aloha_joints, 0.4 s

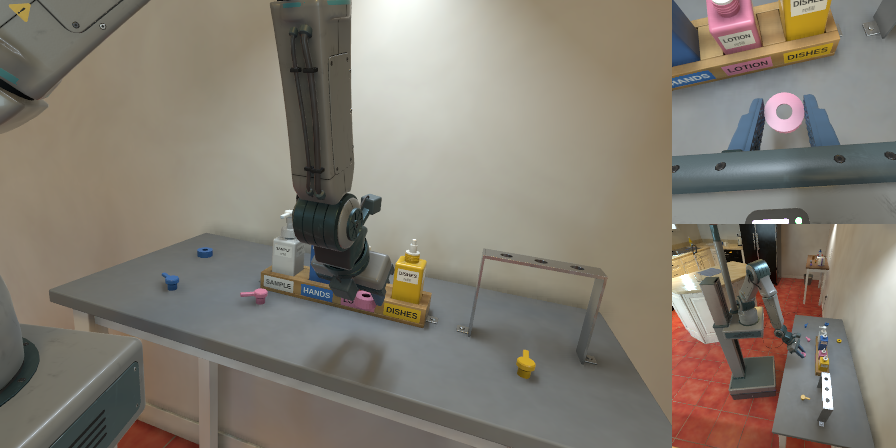R joints 62 38 12 129 149 29 1, 439 -357 89, 65 -28 -71, -40 -92 0, 37. Torso joints 569. Base. Camera -173 -338 367, 96 7 -26, 9 -99 8
[1.083, 0.660, 0.208, 2.259, 2.601, 0.513, 0.017, 0.34, 0.569, 0.000, 0.000, 0.000]

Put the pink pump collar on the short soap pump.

[1.110, 0.596, 0.384, 2.111, 2.442, 0.272, 0.186, 0.26, 0.569, 0.000, 0.000, 0.000]
